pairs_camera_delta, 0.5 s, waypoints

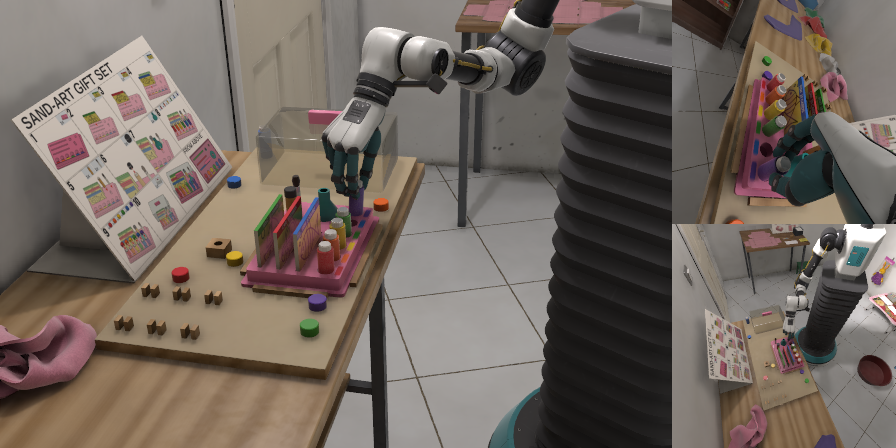R 33 -61 1373, -2 88 48, -57 38 -72, 17, tips 15 30 124, 24 62 125, 7 62 125, -10 43 56, -22 42 51. Base. Camera 1541, -5 -88 -48

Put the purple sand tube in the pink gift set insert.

position x=-3 y=+10 z=+6 rotation rx=-0.9 ry=+1.5 rz=-2.7 grip=-15 thumb thumb_x=+1 thumb_y=+11 thumb_z=-3 index index_x=-1 index_y=-6 index_z=-2 middle middle_x=+0 middle_y=-6 middle_z=-2 ring ring_x=+0 ring_y=+0 ring_z=+0 little little_x=+0 little_y=+0 little_z=+0 | base forward=+0 left=+0 turn_left=+0.0
